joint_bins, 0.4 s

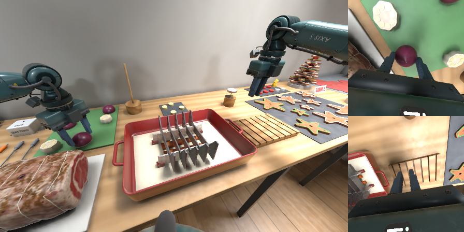R joints 123 43 -112 64 -69 101 3, 540 -355 150, 0 1 -100, 26 -97 -1, 18. L joints 113 63 -104 104 -78 94 -72, 439 315 45, 0 0 -100, 92 -38 0, 56. Torso joints 254. Base. Head -3 34. Camera 118 -5 340, 82 -5 -56, -5 -100 0

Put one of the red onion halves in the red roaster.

128 128 128 127 128 128 128 42 154 116 136 128 151 151 143 123 128 128 128 128 128 128
